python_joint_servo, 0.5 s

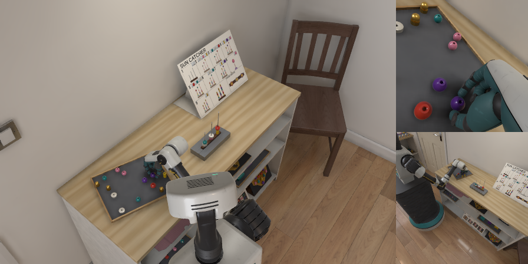R joints 33 12 101 26 -91 -4, 573 -239 823, -4 14 -99, 97 24 0, 13, tips 15 27 124, 15 67 125, 7 43 74, -10 40 66, -21 39 59. Torso joints 257. Base. Camera -230 302 2063, 49 -50 -72, -71 -70 0
arm.servo_j([0.570, 0.207, 1.766, 0.458, -1.596, -0.065])
arm.gripper.move(0.013)
arm.move_thumb(0.015, 0.027, 0.124)
arm.move_index(0.015, 0.067, 0.125)
arm.move_middle(0.007, 0.043, 0.074)
arm.move_ring(-0.010, 0.040, 0.066)
arm.move_little(-0.021, 0.039, 0.059)
torso.move(0.257)
base.move(0.000, 0.000, 0.000)

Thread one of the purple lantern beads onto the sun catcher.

arm.servo_j([0.573, 0.208, 1.768, 0.458, -1.601, -0.064])
arm.gripper.move(0.000)
arm.move_thumb(0.015, 0.034, 0.123)
arm.move_index(0.016, 0.058, 0.124)
arm.move_middle(0.007, 0.043, 0.072)
arm.move_ring(-0.010, 0.040, 0.064)
arm.move_little(-0.021, 0.039, 0.057)
